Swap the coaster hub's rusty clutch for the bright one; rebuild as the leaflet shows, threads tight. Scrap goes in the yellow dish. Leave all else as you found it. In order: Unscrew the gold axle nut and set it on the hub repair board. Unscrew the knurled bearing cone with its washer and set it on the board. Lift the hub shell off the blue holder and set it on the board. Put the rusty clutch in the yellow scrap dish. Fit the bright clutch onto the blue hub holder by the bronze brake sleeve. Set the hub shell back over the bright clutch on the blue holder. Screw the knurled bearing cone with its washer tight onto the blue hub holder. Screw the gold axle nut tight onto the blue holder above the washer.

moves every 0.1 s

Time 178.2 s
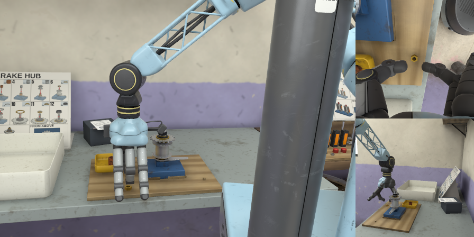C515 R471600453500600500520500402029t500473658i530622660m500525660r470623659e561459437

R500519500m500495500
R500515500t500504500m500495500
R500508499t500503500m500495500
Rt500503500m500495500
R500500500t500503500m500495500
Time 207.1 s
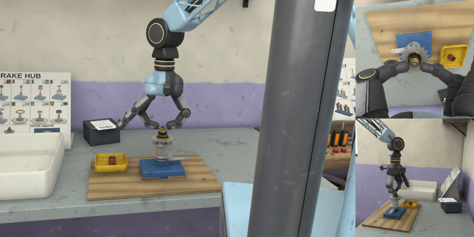C515 R493571483500600500401500486020t500477658i530625657m500521660r470625657e567439420

R500500500500451501500
R500500500500450500500e521513514
R500500500500450500500
R501500500500450500500
R501500500500450500500
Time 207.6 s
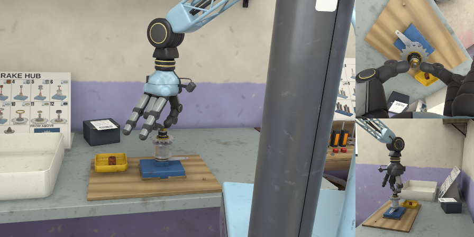C515 R493571483500600500449500414020t500477658i530625657m500521660r470625657e577445427

R500500500500450500500
R500501500500451500500
R500500500500452500500e519518513
R501500500500452500500
R500500500500452500500
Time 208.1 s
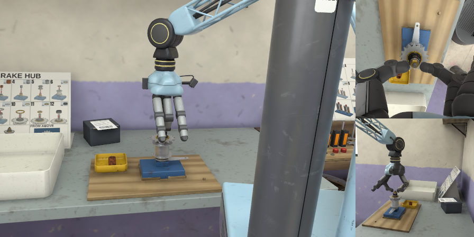C515 R493571483500600500533500406020t500477658i530625657m500521660r470625657e586453433

R500500500500453500500
R500500500500465500500
R500500500500483500500
R500500499
R499500499500500500500
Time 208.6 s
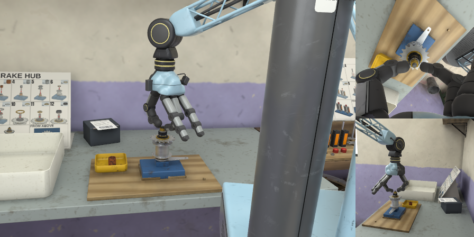C515 R493572482500600500568500426020t500477658i530625657m500521660r470625657e590458437

hold
Rt500504500m500497500
Rt500505500m500496500
R501499500m500496501
R501500500500501500500t500504500m500496501
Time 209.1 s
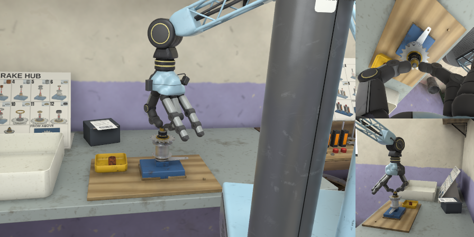C515 R493572483500600500567500426013t500481658i530625657m500517660r470625657e590458437

Rt500503500m500495500
R500500499500501500500t500498500m500495500
Rt500499499m500499499
R501500499500501500500t500504497i500496503m500493496r500498502
Rt500503498i500494505m500496497r500496503
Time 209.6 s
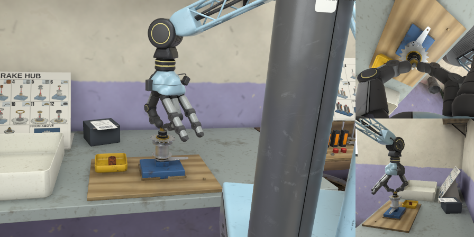C515 R493572482500600500566500425010t500481658i530623658m500514660r470624658e590458436

R501500500500501500500t500504498i500494505m500495497r500496504
R500500500500513500500i500495504m500494497r500497503
R500500499500531500500t500505498i500495504r500495504e492490494
R500500499500543500500i500495504m500493497r500496503
R500500499500547500500t500506497i500495504m500492496
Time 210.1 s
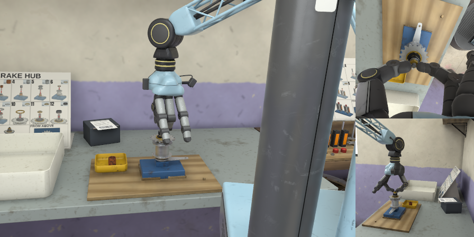C515 R493572482500600500527500404010t500481658i530615665m500514660r470614666e587454434

R500500499500548500500
R499500499500549500500t500507496i500496502m500490495r500503497
R499500500500549500500
R499500500500549500500t500508496i500497502m500489494r500503497
R500500500500550500500e483488489
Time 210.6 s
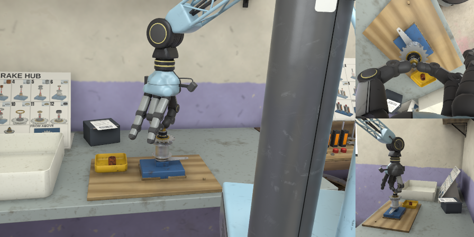C515 R493572482500600500444500417010t500481658i530610668m500514660r470611668e578445427

R500500500500550500500t500509495i500497502m500487493r500504497
R500500500500550500500
R500500500500550500500t500510495i500496502m500486492r500504497
R500500500500550500500
R500500500500549500500t500511494i500497502m500484491r500502498
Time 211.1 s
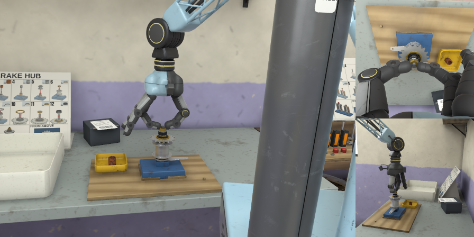C515 R493571483500600500400500492009t500481658i530606670m500514660r470611668e568440421

R500500500500549500500
R500500500500550500500t500512493i500497502m500483490r500502499
R500500500500550500500i500497502m500482489r500503498
R500500500500550500500t500513493i500496502m500481489r500503498
R500501500500549500500e484495492
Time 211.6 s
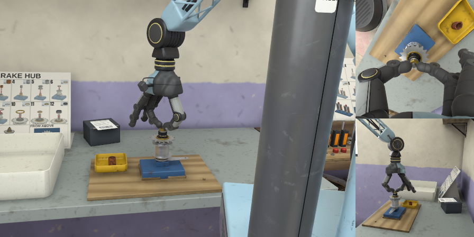C515 R493571483500600500431500572009t500482658i530601673m500514660r470611668e559435414

R500500500500549499500t500514492i500497502m500479488r500499500
R500500500500550499500i500497501m500479487r500498501
R500501500500550500500
R501501500500550500500t500515491i500496501m500477486r500494503
R501501500500550500500
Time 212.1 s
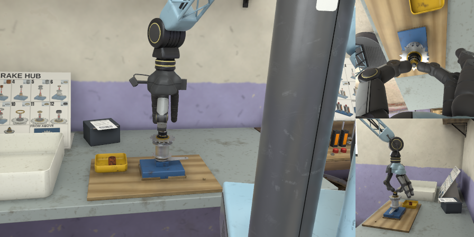C515 R493571483500600500513500599009t500482659i530597675m500514660r470606671e550433409

R501501500500550499500i500498501r500493504
R501501500500549499500r500493504
R501501499500549499500i500499501r500493504
R501501499500550499500
R500501499500550499500
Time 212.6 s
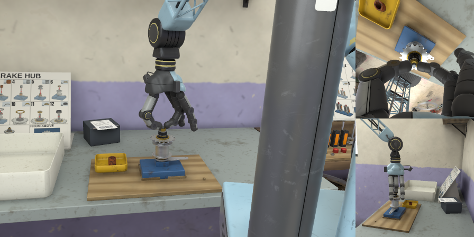C515 R493571483500600500585500553009t500482659i530595676m500514661r470598676e541432404

R500501499500550500500e486500492
R501501499500549500500
R501501499500549499500
R500501499500550499500
R500501499500550499500
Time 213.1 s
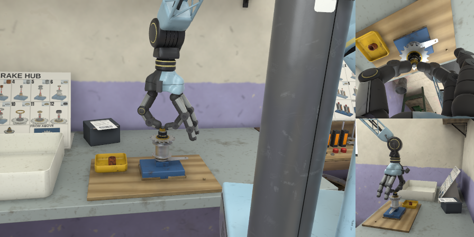C515 R493571483500600500594500467009t500482659i530595676m500514661r470597676e533432399

R500501499500550499500
R500501499500544499500
R500501499500526500500
hold
hold
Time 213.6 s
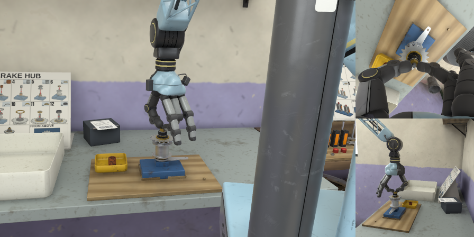C515 R493571482500600500567500426009t500482659i530595676m500514661r470597676e527433395

Rt500514491m500479487
R500501500t500506496m500490495
Rt500499500m500499500
R500501501500495500500m500501500
R500501501500478500500t500499500
R500500501500460500500t500498500m500502500
R500500501500451500500t500497500m500502500
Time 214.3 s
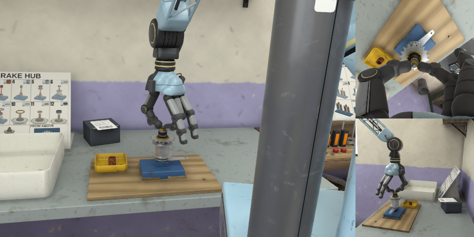C515 R493571482500600500585500448012t500481658i530595676m500516661r470597676e529433397

R500500500500449500500t500494500i500505497m500506500r500505497
R500500500500449500500t500496500i500516491m500507500r500515491
R500500500500449501500t500498499i500517491m500505499r500520487e521499511
R500500500500449501500i500521487m500501499
R501500500500450500500i500516489r500514489
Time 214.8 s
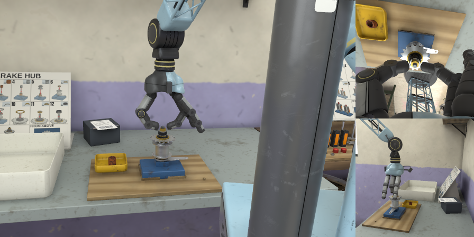C515 R493572483500600500594500535022t500477658i530613667m500522660r470614665e538432402

R500499500500450500500i500511491r500510493
R500500500500449501500i500506495m500499500
R500500501499449501500i500502498r500504497
R500500500500450500500i500504496
R500500500500450500500i500503497
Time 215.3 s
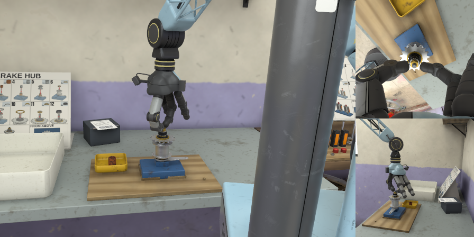C515 R493572483500600500539500592021t500477657i530622659m500521660r470624657e547433407

R501500499500449500500i500503497e521503512
R501500500500449500500i500504496
R500500500500450501500
R499500499499450501500
R500500500499450500500i500503497
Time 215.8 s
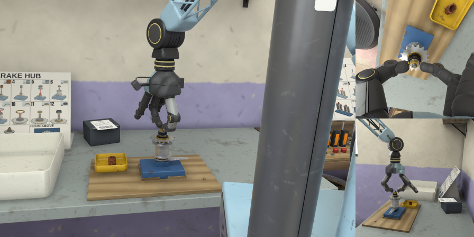C515 R493572483500600500444500583021t500477657i530622659m500521660r470625657e557435413

R501500500500450500500
R500500500500449500500
R501500499500449500500i500503497
R501500500500450500500
R500500500500452501500
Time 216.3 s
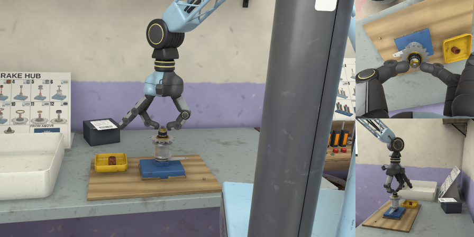C515 R493572483500600500400500507021t500477657i530621660m500521660r470625657e565438419

R500499500500468501500
R501500500500486500500i500503497
hold
hold
R500500500t500501500i500505496m500499500
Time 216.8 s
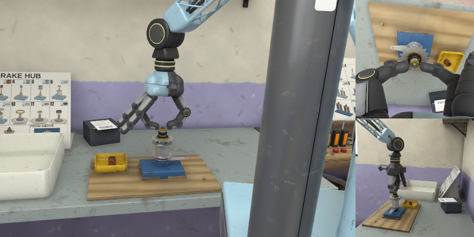C515 R493572482500600500403500478021t500477657i530619662m500521660r470625657e569439421

R500500500500501500500t500505500m500495500
R499500500
R500500500500501500500m500495500
R500500500t500503500m500495500
R500500500500501500500t500503500m500495500e503502502
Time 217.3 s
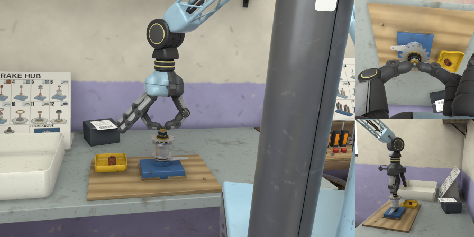C515 R493572483500600500402500479011t500481658i530623659m500515660r470625657e568439421

R499500500500501500500t500503500m500501500
R500500500t500503497i500501499m500493496r500499501
R500500500500501500500t500513492i500498501m500478486r500495504
R499500500500504500500t500521485i500495504m500466474r500493506
R500500500500521500500t500524482i500492506m500463470r500493506
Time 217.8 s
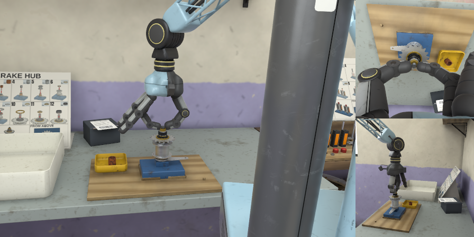C515 R493572483500600500402500482009t500482658i530618663m500514660r470621660e569440421

R500500500500538500500t500526482i500493505m500462469r500492506
R500500500500548500500i500495503r500492506
R500500500500550500500i500499501r500492506
R500501500500551500500r500492505
R500501500500550500500t500525481i500503498r500492505
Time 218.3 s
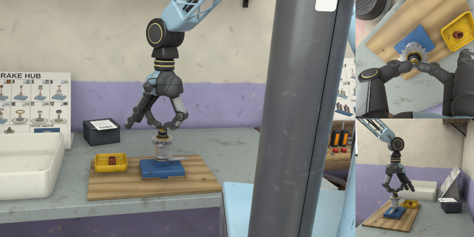C515 R493571483500600500418500557009t500482659i530607671m500514661r470610669e560436416

R500501500500550500500
R500501500500550500500r500493504
R500501500500550500500
R500501500500550500500
R500501500500550499500i500502499r500496502e484497491
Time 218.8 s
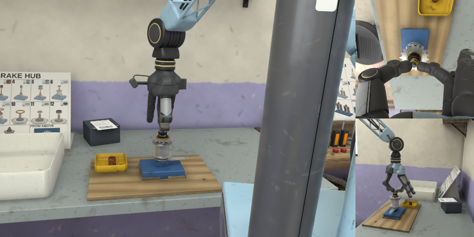C515 R493571483499600500493500600009t500482659i530606672m500514661r470601674e551433410

R500501500500550499500
R500501500500550499500
R500501500501550499500r500498501
R500501500501550499500
R500501500500549500500
